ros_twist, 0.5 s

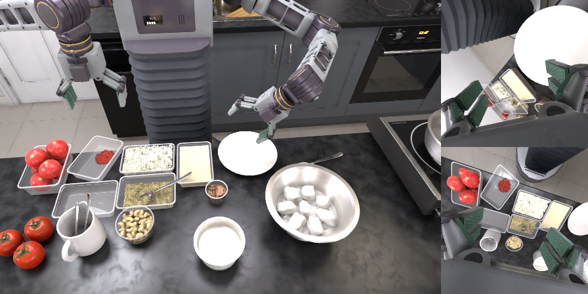R 564 -156 292, 0 0 -100, 0 100 0, 112. L 521 235 141, -24 -58 -78, 41 67 -62, 112. Camera 1179 84 761, -68 8 -73, 10 99 1

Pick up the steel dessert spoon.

right_twist: {linear: {x: 0.000, y: -0.001, z: 0.000}, angular: {x: 0.00, y: 0.00, z: 0.00}}
right_gripper: {position: 0.112}
left_twist: {linear: {x: 0.065, y: -0.134, z: -0.012}, angular: {x: 0.12, y: -0.20, z: -0.34}}
left_gripper: {position: 0.112}
